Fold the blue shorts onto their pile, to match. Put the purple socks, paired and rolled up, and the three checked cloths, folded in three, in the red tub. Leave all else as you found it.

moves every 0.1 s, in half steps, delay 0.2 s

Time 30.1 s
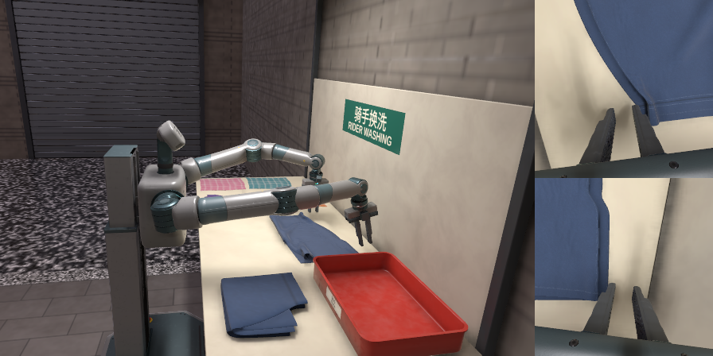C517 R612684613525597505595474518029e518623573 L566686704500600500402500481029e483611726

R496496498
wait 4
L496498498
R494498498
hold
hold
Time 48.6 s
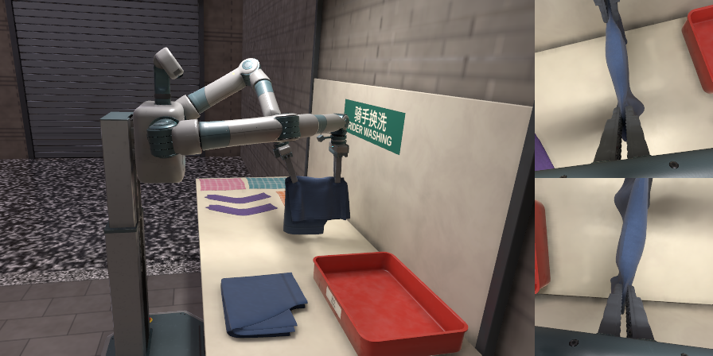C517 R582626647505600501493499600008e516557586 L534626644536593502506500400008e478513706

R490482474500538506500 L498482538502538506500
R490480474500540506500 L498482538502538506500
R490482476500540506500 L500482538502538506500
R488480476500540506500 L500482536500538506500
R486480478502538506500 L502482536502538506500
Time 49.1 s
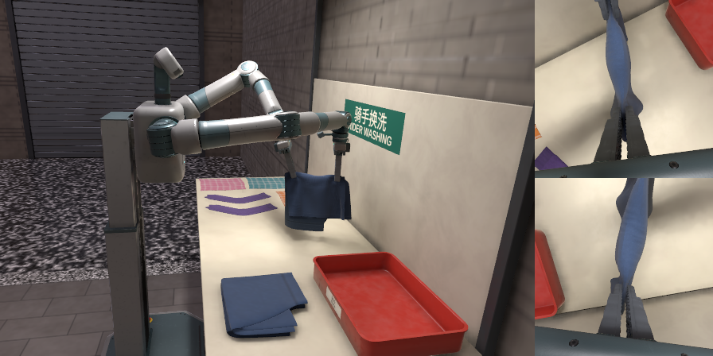C517 R581623643502600500519500598008e517555583 L534623652531595495481501402008e475516720

R484480478502538506500 L504482536502538506500
R482480476504538506500 L506482536502540504500
R482482474504538506500 L508482536502540504500
R480482474504540504500 L510482536502540504500
R478482476502540504500 L514482534504538504500
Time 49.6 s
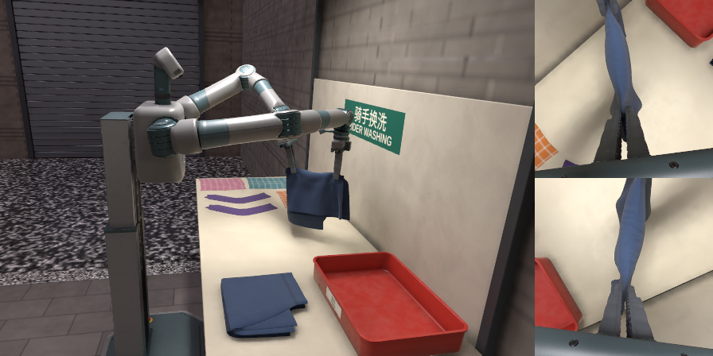C517 R578620638498600501544500590008e517553577 L535620660526596488456501410008e472521732

R474482478502538506500 L514482534504538506500e500528524
R474480480504538506500 L516482532504538506500
R474480484504538506500 L516480530504538506500
R474480486504540504500 L518480528504538504500
R472482490504540504500 L518482526504540504500
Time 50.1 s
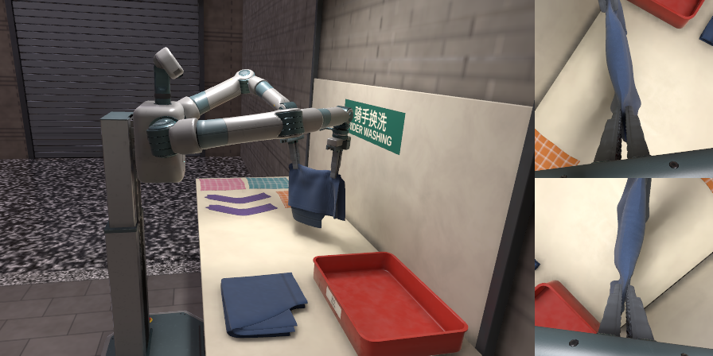C517 R574617634495600505568500573008e518550569 L539617667518597484432500427008e471526737

R470482490506538504500 L520482526504540502500
R468482492506538504500 L520482524504540502500
R468482490506538504500 L522482524506538502500
R468480492506538504500 L522482522506538502500
R466480492506540502500 L524482522506538502500
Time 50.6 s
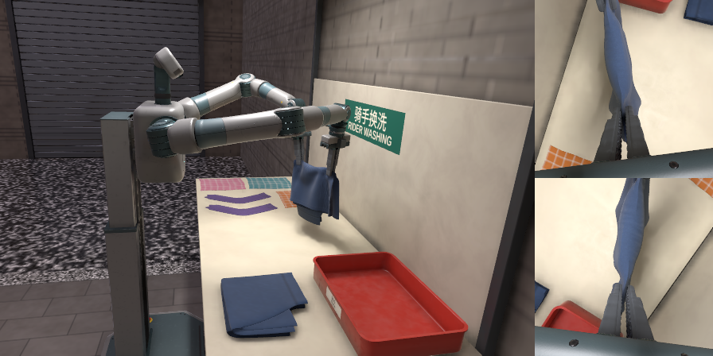C517 R569614632495599509585499553008e517548560 L544614672511598483415500447008e472530739

R466480492506538502500 L524482520506538502500
R468484492504536502500 L522484520506534502500
R470486492504530504500 L520484516504530502500
R476488494504524502500 L516488512504524502500
R482490496502518502500 L512490508502518502500
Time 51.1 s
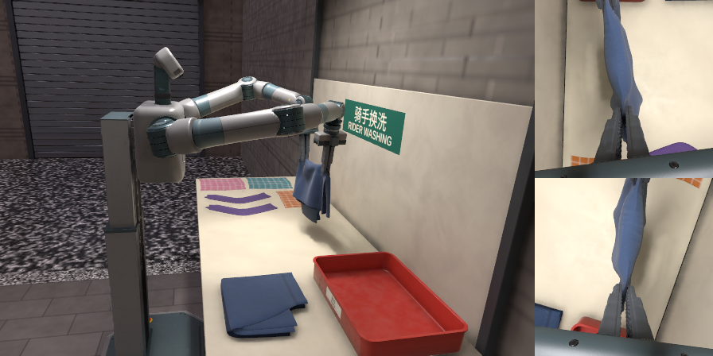C517 R564611631496599513595499532008e516545552 L548611676506599484405500468007e475533736

R488492498 L506492504502512500500
hold
hold
hold
L496498500
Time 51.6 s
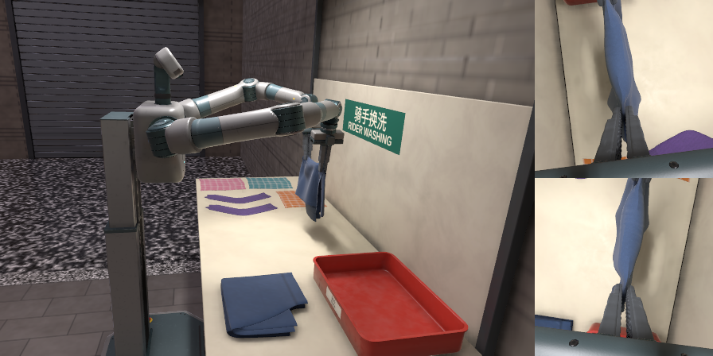C517 R561610631497599515597500523008e516545550 L551610677503599485403500478007e477535734

hold
hold
B500499500
B498494500
B495486500
